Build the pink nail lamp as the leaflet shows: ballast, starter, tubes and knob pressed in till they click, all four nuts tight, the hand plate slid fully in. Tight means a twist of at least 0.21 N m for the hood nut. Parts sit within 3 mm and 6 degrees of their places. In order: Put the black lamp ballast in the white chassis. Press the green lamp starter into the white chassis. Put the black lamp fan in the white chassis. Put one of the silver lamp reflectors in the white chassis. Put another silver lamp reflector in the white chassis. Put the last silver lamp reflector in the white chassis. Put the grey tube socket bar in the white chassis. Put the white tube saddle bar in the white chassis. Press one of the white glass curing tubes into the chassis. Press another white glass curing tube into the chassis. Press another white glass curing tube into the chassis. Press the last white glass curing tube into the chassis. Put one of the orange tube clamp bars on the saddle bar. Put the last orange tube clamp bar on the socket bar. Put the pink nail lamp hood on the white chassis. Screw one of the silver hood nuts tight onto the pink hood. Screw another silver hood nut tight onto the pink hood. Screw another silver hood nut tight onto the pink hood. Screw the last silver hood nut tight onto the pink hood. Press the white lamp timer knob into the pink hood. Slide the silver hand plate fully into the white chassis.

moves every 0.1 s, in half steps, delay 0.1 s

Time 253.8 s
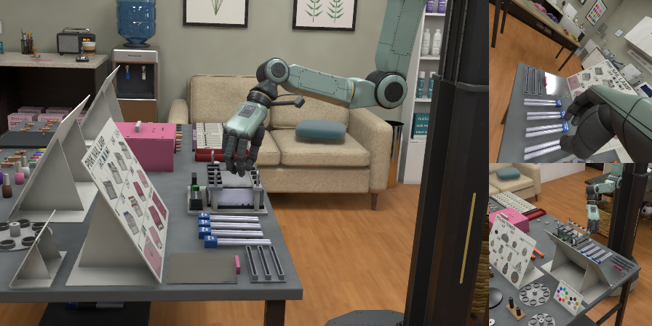C516 R500606608493600503448499414030t519531648i531580650m508581649r487548580e598559661

R488540441500466498500
R490540441500464498500
R490540441498464500500
R488540441498464500500
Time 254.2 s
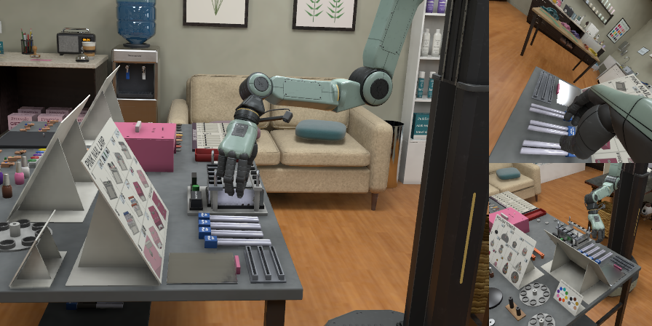C516 R498615594494600502473500404030t519531648i531580650m508581649r487548580e586556656

R488538441500466500500
R489538443500468500500
R491540447498470498500
R490536457498474500500
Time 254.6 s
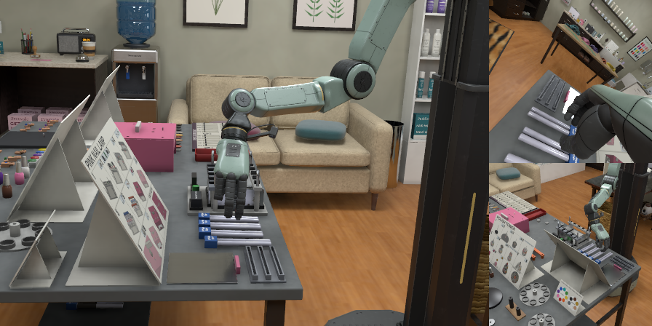C516 R496625581494600501499501400030t519531648i531580650m508581649r487548580e573551648

R493532469500480500500
R496524482500488500500
R499516492
R500508498498498500500
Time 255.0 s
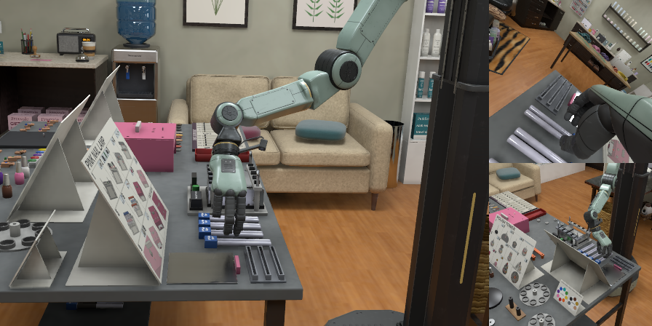C516 R494631575495600500512501401030t519531648i531580650m508581649r487548580e561544641

hold
hold
hold
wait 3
R500508500
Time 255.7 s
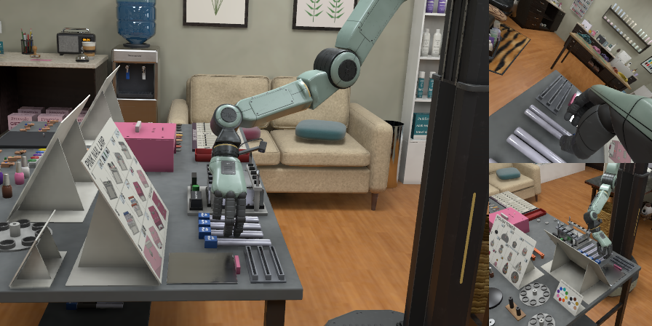C516 R495632575495600499513500401030t519531648i531580650m508581649r487548580e560543640

R498518500
R498526500
R498530502500502502500
R500524502
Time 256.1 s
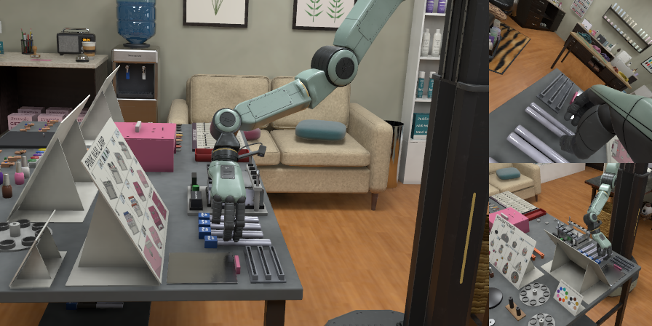C516 R494636575495600499513500401030t519531648i531580650m508581649r487548580e558541639

R500514500
R500506500
hold
hold
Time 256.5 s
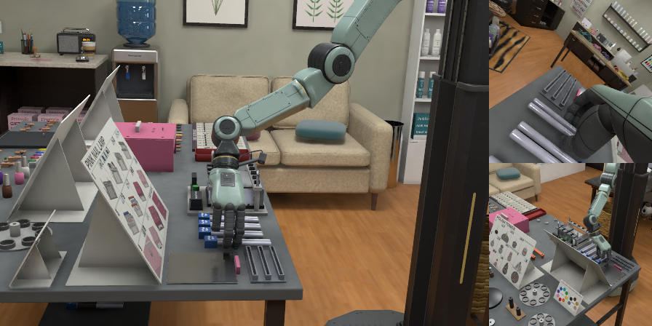C516 R494639575494600499512500401030t519531648i531580650m508581649r487548580e556540638

Rt500503500i500498500m500497500
Rt500504500i500496500m500496500
Rm500496500
Rt500503500i500496500m500496500
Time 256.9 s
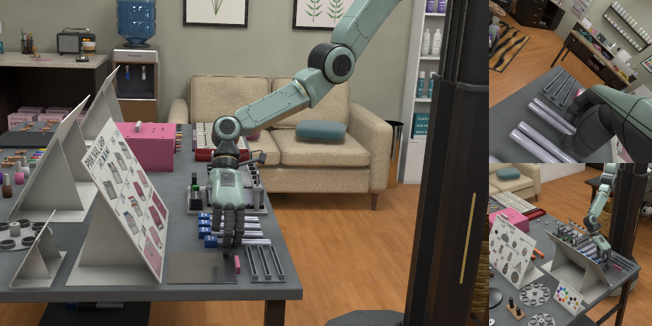C516 R494639575494600499512500401024t519534648i531578650m508578649r487548580e556540638

Rt500498500i499499500m500496500
Rt501500500i499500500m501500500
Rt501511498i499496499m500497499r500500498
Rt502522494i499491498m500493497r500500496
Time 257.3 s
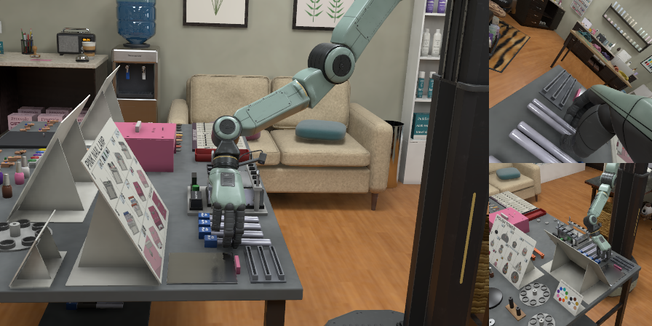C516 R494639575494600499512500401023t519533648i530577650m508576650r487548580e556540638

Rt502527491i498488496m499489495
Ri498488496m499488495r500500496
Rt503525491i498486495m499486494r500500497
Rr500500497
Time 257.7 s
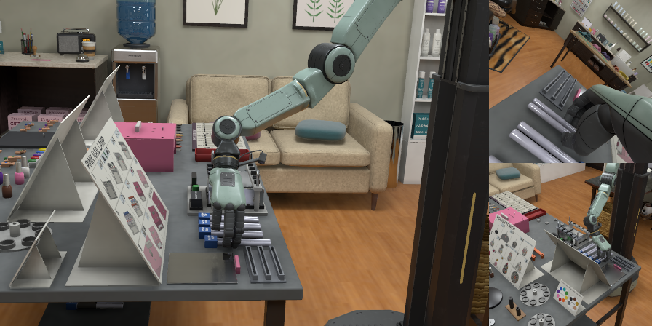C516 R494639575494600499512500401018t519538648i530576650m508575649r487549574e556540638

Ri499486496r500501497
Rr500501497
hold
R500494500r500501497
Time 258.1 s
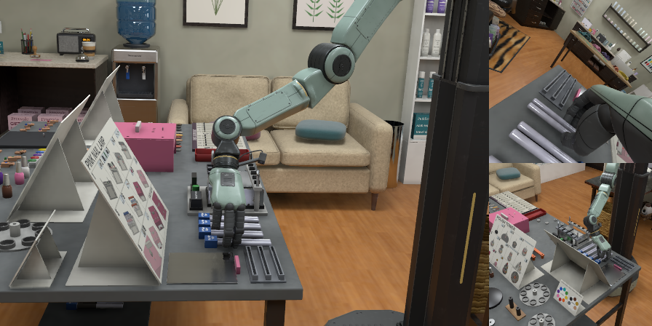C516 R494639575494600499512500401018t520538648i531575650m508575649r487549571e556540638

R500480500
R500462500
R500442500m499488495r500502499
R500432502
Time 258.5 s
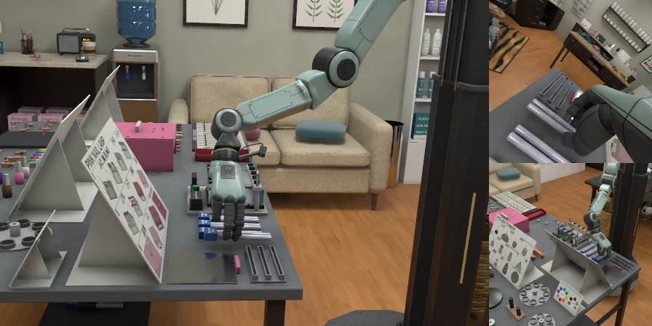C516 R494633575494600499512500401018t519538648i531575650m508575649r487550568e559542640

R501422508
R498416518
R498424540
R498438566
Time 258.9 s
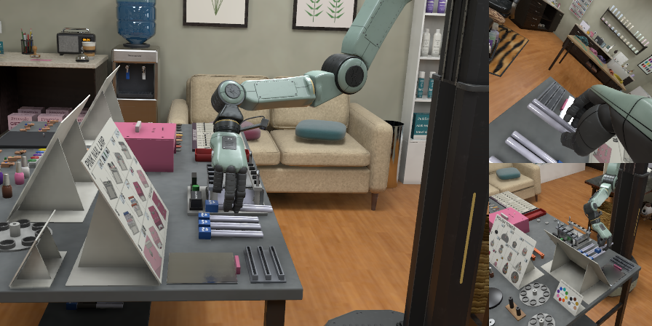C516 R494615578493600499512500401018t519538648i531575650m508575649r487552568e566547644

R496456586
R495472596
R494480600
R494482602502500498500
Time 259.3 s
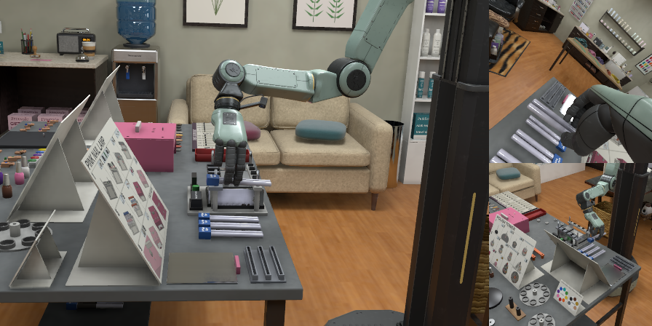C516 R493606598494600499512499401018t519538648i531575650m508575649r487552568e570550652

R494486604
R494490604
R494490604502502498500
R494492604
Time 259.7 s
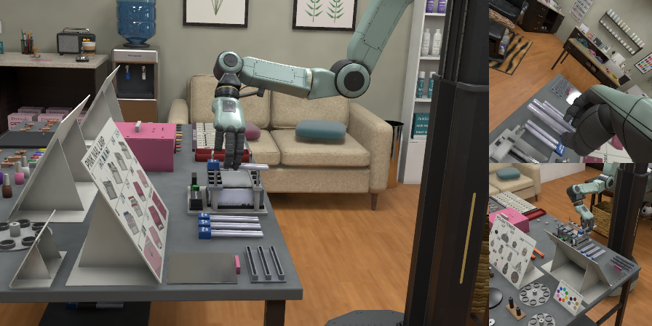C516 R492603620494600499511500401018t519538648i531575650m508575649r487552568e572552660

R494496604
R494500604
R494502604
R494504602
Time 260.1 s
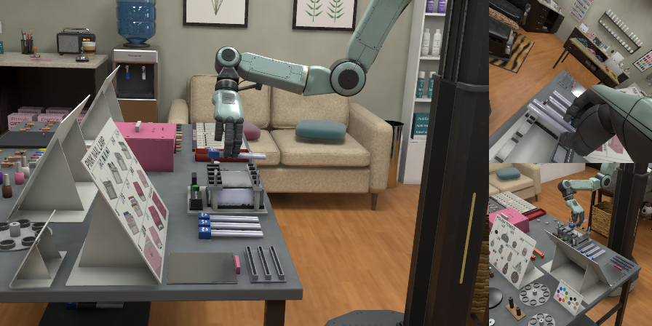C516 R491603644494600499510500401018t519538648i531575650m508575649r487552568e572552667

R495510598
R495520590
R495532568
R496540542
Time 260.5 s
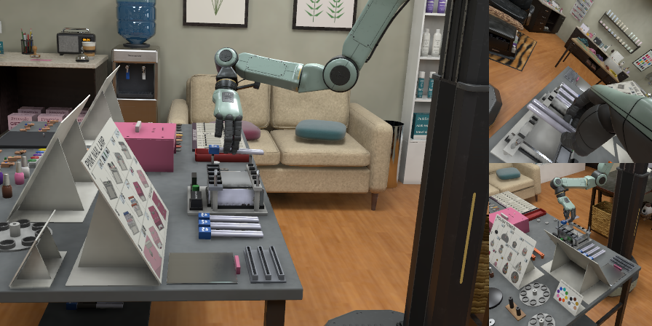C516 R490606664494600499510500401018t519538648i531575650m508575649r487552568e569550674

R498536520
R501524506
R500512502
hold
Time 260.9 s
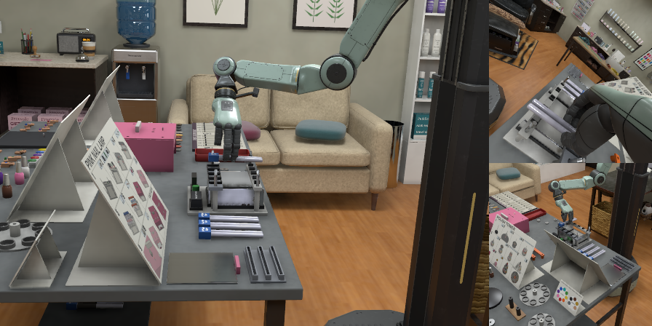C516 R490613668495600500511500401018t519538648i531575650m508575649r487552568e567549676

R500500500
hold
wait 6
R500500500498502498500
R498500502496502496500
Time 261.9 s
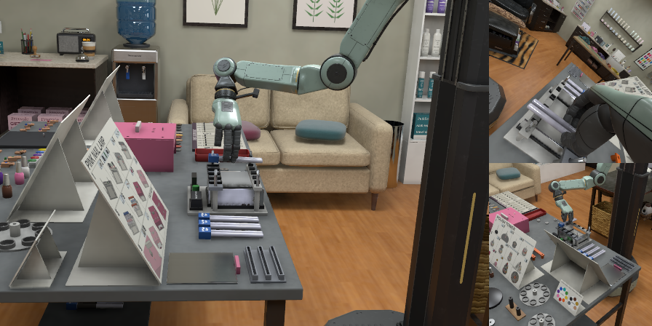C516 R490613668495600500510500401018t519538648i531575650m508575649r487552568e567549676

R498500504495500491500
R498500504495500489500
R498500502497500494500
R498500500498500496500
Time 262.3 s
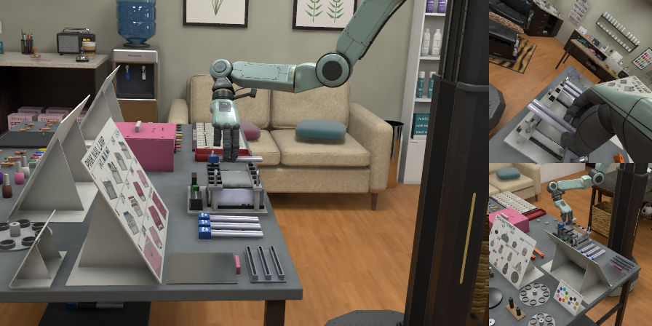C516 R490613669500600496510496401018t519538648i531575650m508575649r487552568e564547678

hold
hold
hold
hold
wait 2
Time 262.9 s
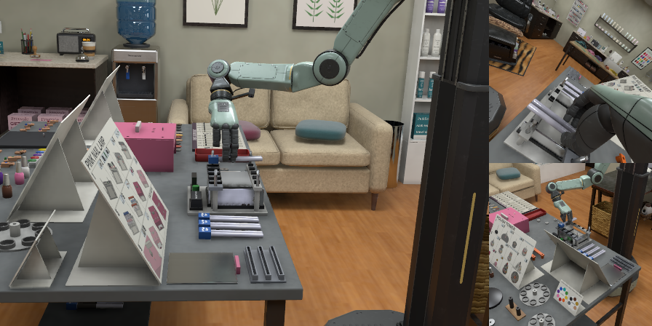C516 R490613668502600496510495401018t519538648i531575650m508575649r487552568e562547678

Rt502525491i498486495m500488495
hold
hold
R500508502498500500500
R502516502498498500500
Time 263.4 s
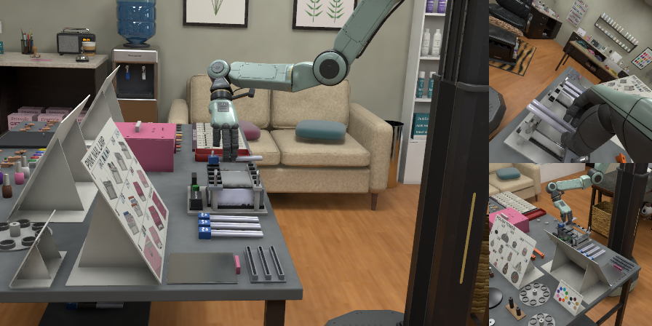C516 R490613668502600495510495401018t519538648i531575650m508575649r487552568e562547678

R500514500
R500512500
R500512500500500498500
R500514500
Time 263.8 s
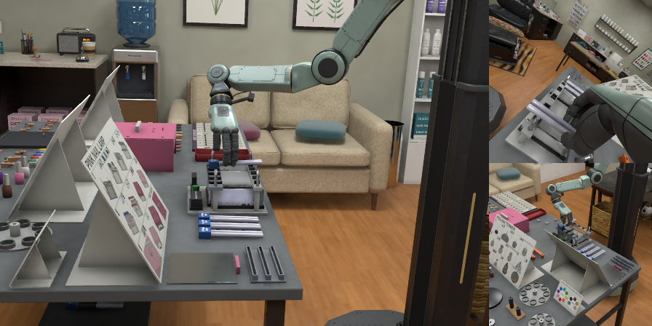C516 R490617669503600495511494401018t519538648i531575650m508575649r487552568e561546679

R500516500500500500500
R500516500
R502516500
hold
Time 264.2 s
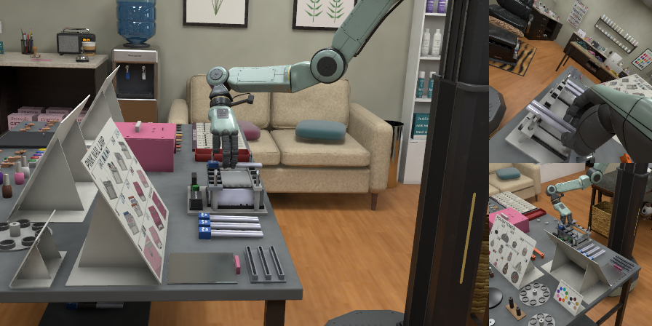C516 R490618669503600494511494401018t519538648i531575650m508575649r487552568e560545679

hold
hold
Rt503525491i498488496
hold
hold
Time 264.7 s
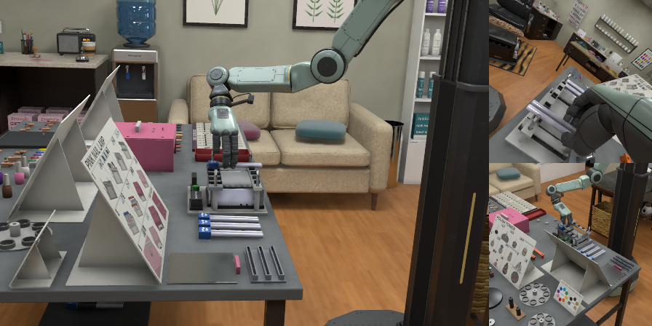C516 R490618669502600495511494401018t519538648i531575650m508575649r487552568e560545679

R502508500t501513496i499493498m499493497
R502502500t500499500i500499500m500499500
R502502500i500501500m500501500
hold
